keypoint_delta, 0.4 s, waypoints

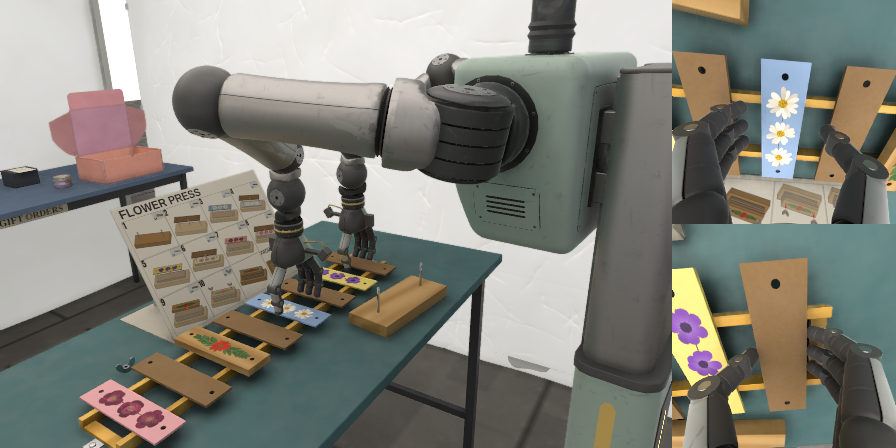R 35 520 1248, 2 100 3, 56 -4 82, 55, tips 0 -39 145, 23 34 147, 0 34 147, -23 34 147. L -105 495 982, 1 100 2, -57 2 -82, 84, tips 0 52 145, 23 -50 147, 0 -50 147, -23 -50 147. Base. Camera 554, -1 32 95, 100 3 0

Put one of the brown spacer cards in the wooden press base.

R500449499508500514491502486t500512498i500494499m500494499r500494499 L500500500497500496502500504t500500500i500499500m500499500r500499500 B500500500
